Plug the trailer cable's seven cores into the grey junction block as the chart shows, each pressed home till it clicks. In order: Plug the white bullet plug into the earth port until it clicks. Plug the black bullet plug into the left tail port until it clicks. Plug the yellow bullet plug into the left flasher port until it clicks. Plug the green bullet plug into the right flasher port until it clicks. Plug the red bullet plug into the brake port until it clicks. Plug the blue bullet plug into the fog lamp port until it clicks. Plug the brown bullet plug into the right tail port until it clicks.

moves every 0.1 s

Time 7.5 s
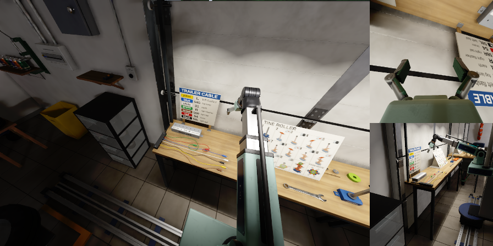C545 R584632407509589544400508504096e574589359

R500500500500500500460
R500500500500498499460
R500500499499496497460
R500501498498492494500
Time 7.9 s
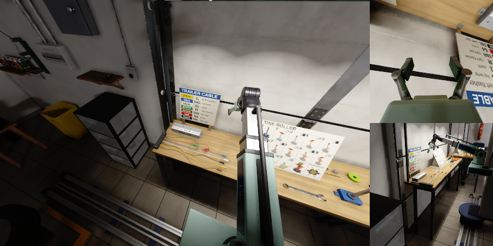C545 R584632407509589544400510501070e574589359

R500502497497488492460
R500502497496484489461
R500503496495481488500
R500503496495480487500
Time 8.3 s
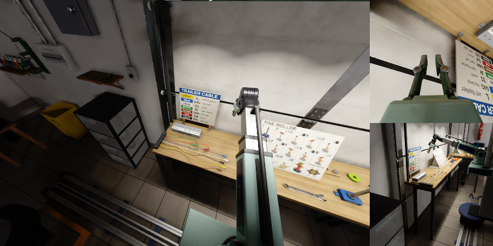C545 R584633406512590542404521483019e573589359

R500503495495479487500
R501503495494479486500
R500503495494479486500
R500503496494480487500
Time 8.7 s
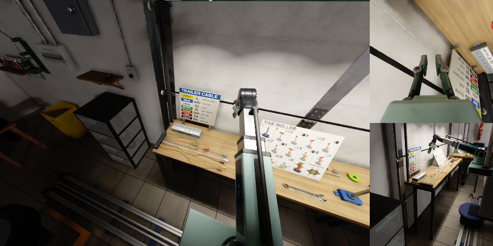C545 R584634405517590540415534460019e571590358

R500503496494480487500
R501502496493479487500
R501502495493479487500
R500502495493479487500
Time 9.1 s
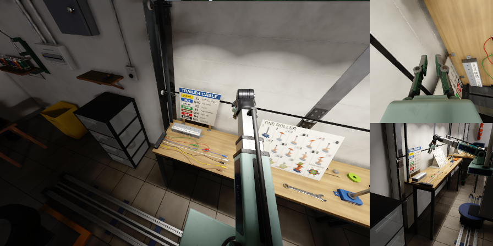C545 R584635403521590538432541439019e569590358

R500503495493479487500
R500503495492479488500
R501503495492480488500
R501503495492480488500
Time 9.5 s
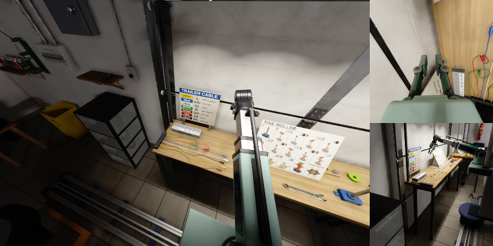C545 R584636402525590536455543422019e567591358

R500503496492479488500
R500503496492479488500
R500502496492479488500
R500502495491480488500
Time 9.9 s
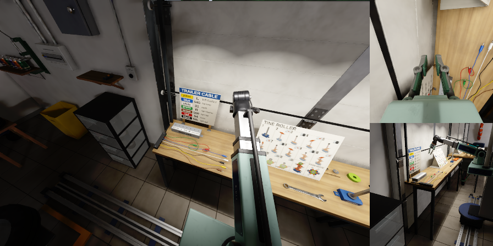C545 R585637400529589534480541411019e565592357

R500502495491480488500
R500503496491480488500
R501503496490479488500
R501503496490479489500
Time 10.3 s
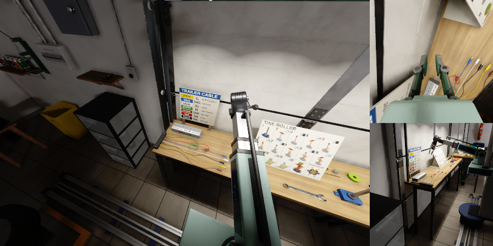C545 R585637399533589532507532405019e563593357

R501503495490480489500
R500503495490480489500
R500503495490480489500
R500502495489480489500
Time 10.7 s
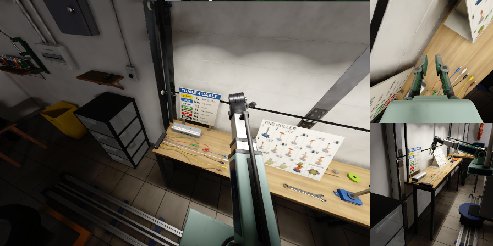C545 R585638397537588531532519407019e561595356

R500502495489480489500
R500503495489480489500
R500503496489480489500
R500503496488480489500
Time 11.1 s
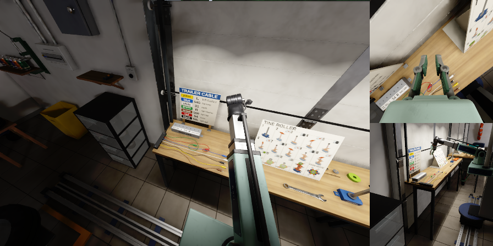C545 R585639396542586529553502415019e559596355

R501502496488480489500
R500502495488480489500
R500502495488480490500
R500503495488480490500
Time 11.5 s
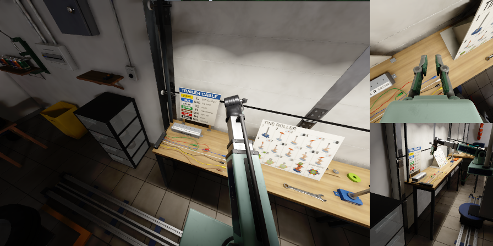C545 R585640394546585527570484431019e558597355

R500503496488481490500
R501503496487481490500
R500503496487481490500
R501503495487481490500
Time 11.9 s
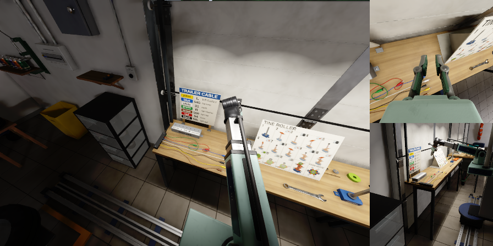C545 R585641393550583526581465453019e555599354

R500503495487481490500
R500502495486481490500
R500502496486481490500
R500502496486481490500
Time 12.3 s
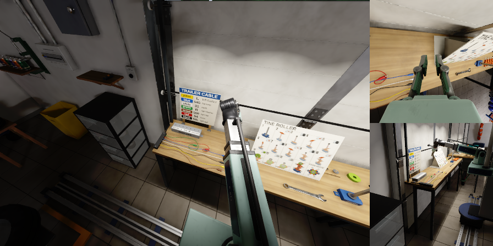C545 R585642391554581525584452475019e554601353

R500502496486481490500
R500503496486482490500
R500502496486483490500
R501502496488485492500
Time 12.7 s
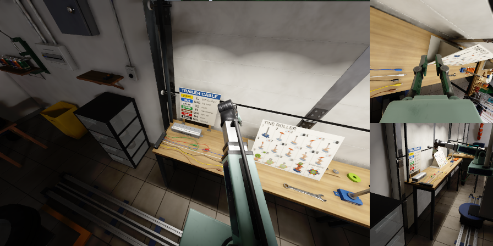C545 R585643390558578524580441500019e552603352

R501502496490488494500
R501502497493492496500
hold
R500501499498498499500
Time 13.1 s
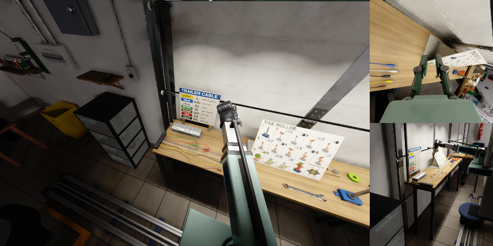C545 R585643389559577523577437511019e551604352

hold
hold
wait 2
B500504498
B500510495
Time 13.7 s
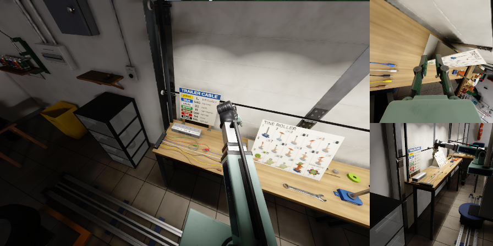C545 R585643389559577523577437512019e551604352

B500518491
B500524487
B499531483
B498537480
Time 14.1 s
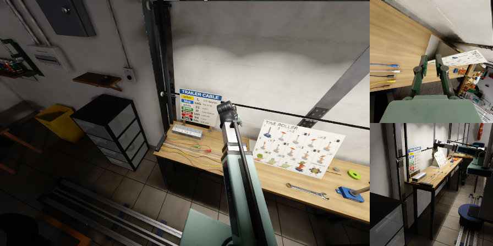C546 R588644385560577521577437509019e552605348

B498542478
R499500501 B497547475
B496553472
B495557469
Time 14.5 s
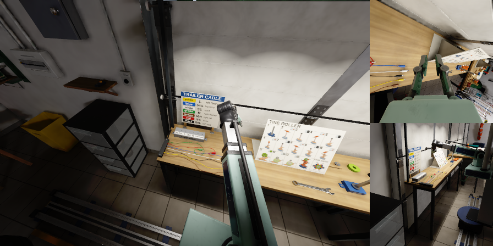C545 R587642391560577521577437510019e552602354

B492560467
B490563465
B489566464
B487567463
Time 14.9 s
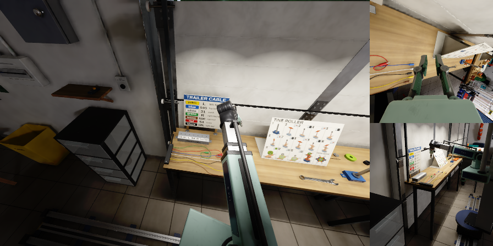C545 R585642390560577521577437510019e550603353

B484567462
B482567461
B481567461
B479566461
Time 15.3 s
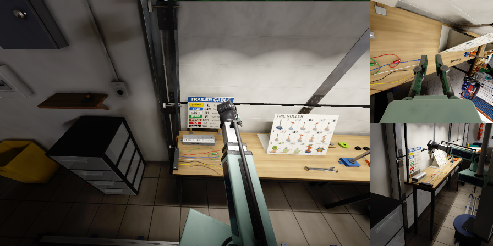C545 R584646386560577521577437510019e549606349

B477563462
B476560463
B476556464
B476553465
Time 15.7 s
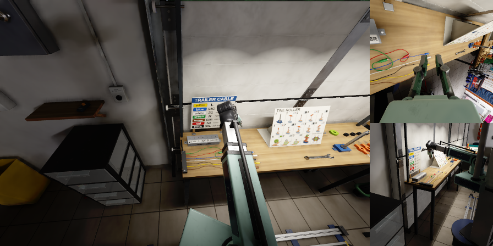C545 R583644386560577521577437510019e548605349

B477549467
R500500500 B477545469
B477540472
B479535475
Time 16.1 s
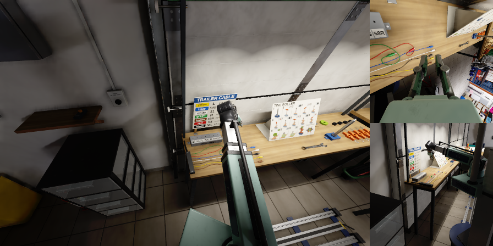C545 R584644389559577522577437511019e550604352

B482530478
B484525480
B486521483
B489517487
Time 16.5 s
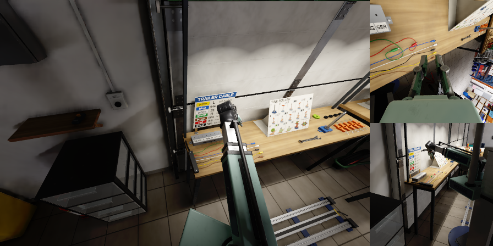C544 R588641388560577521577437510019e553601351

B492512491
B495507495
hold
hold
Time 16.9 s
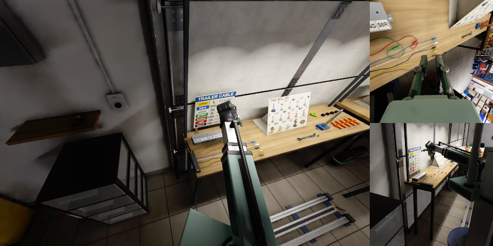C544 R589640390560577522577437511019e554601353

hold
hold
R500500500
R504500500498498499500
R507501500496495498500
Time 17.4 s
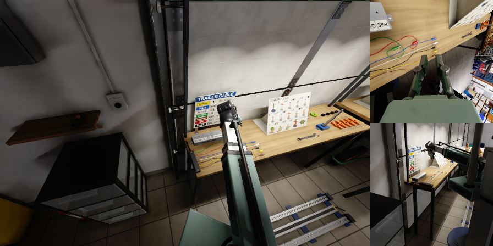C544 R589640390560577522577437511019e554601353

R513504500492490496500
R518507499489487495500
R523512498487484494500
R526517497485482494500
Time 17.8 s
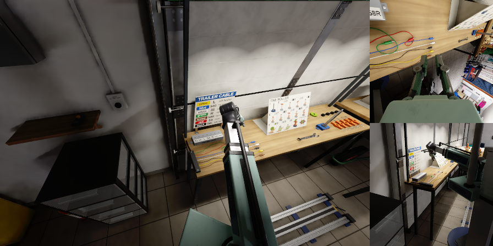C544 R594642390561577521571436528019e558603353

R527522497485481493500
R527525497484481493500
R526528497484481493500
R526529497484481493500
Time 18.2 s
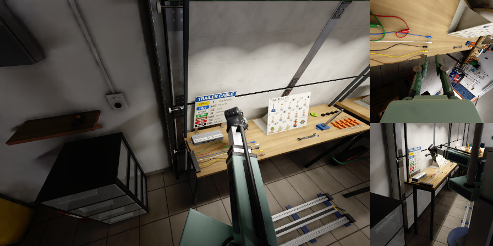C544 R603650389562576521558438553019e565610353

R525530498484481493500
R524530498483481493500
R523531498483481493500
R523532498483481493500
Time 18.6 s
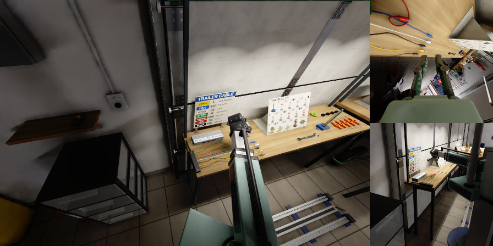C544 R611660388563575520540446574019e570618352

R524531499484481493500
R524531499483481493500
R524531500483482493500
R523531500483482494500
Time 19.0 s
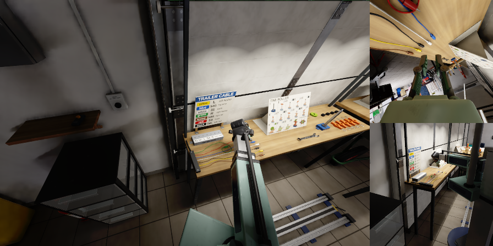C544 R619670388565573520518459590019e576627352

R523530501483482494500
R522528502483482494500
R521525503483481493500
R519521503483482493500
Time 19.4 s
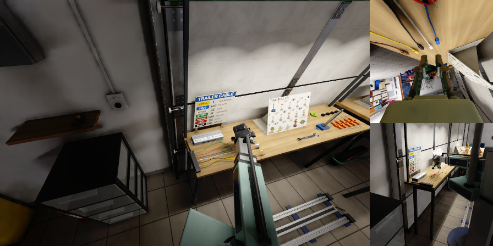C544 R626680389566572519497477597019e582636354

R516517502483483494500
R513513503485485495500
R509510502488488496500
R506506501491491497500
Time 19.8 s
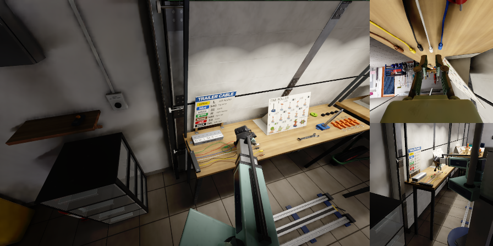C544 R631685390567572519478495597019e585640355

R503503501494494498500
hold
R501501500
hold
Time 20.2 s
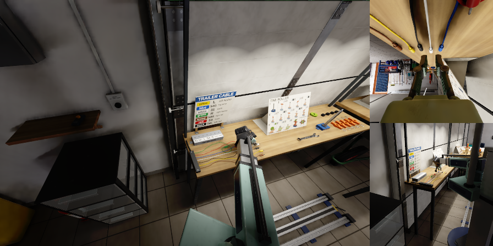C544 R631685390568571519473500596019e586641356

hold
hold
R508502502
R515505504501501500500
R522511506
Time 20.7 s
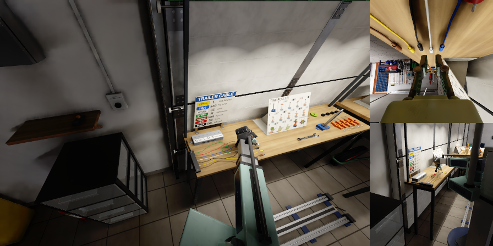C544 R634686390568571519473500596019e588642356

R524516506
R521519505
R516518504
R509514503
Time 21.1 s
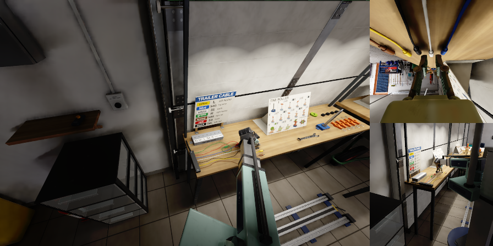C544 R640691392568571519474500597019e593646358

R505510501
R502506500
R501503500
hold
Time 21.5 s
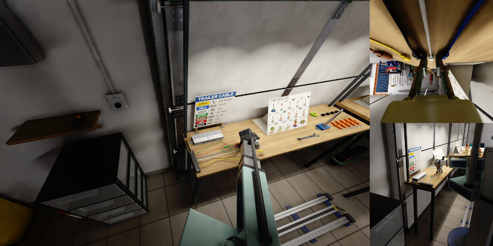C544 R642694392568571519474500597019e595648359

R500501500500500500481
hold
hold
hold
